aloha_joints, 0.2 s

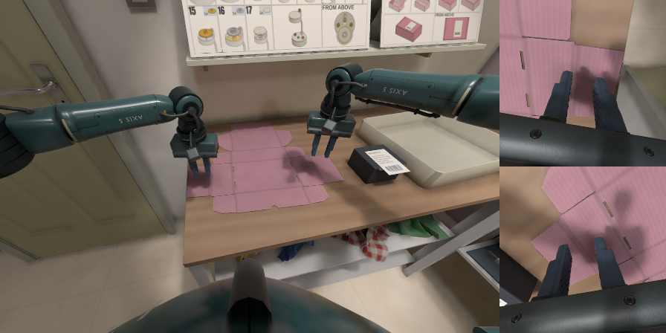R joints 101 35 -105 77 -79 84 -128, 552 -215 123, 0 0 -100, 22 98 0, 27. L joints 91 33 -95 90 -89 86 -123, 501 140 90, 0 0 -100, 0 100 0, 25. Torso joints 301. Base. Head 0 43. Camera 112 0 474, 73 0 -68, 0 -100 0
[1.586, 0.568, -1.650, 1.565, -1.559, 1.505, -2.146, 0.23, 1.766, 0.610, -1.841, 1.339, -1.379, 1.462, -2.227, 0.25, 0.301, 0.000, 0.000, 0.000, -0.002, 0.750]

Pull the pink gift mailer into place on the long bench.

[1.537, 0.420, -1.656, 1.352, -1.584, 1.459, -2.207, 0.00, 1.666, 0.515, -1.847, 1.164, -1.403, 1.400, -2.301, 0.00, 0.300, 0.000, 0.000, 0.000, -0.002, 0.750]
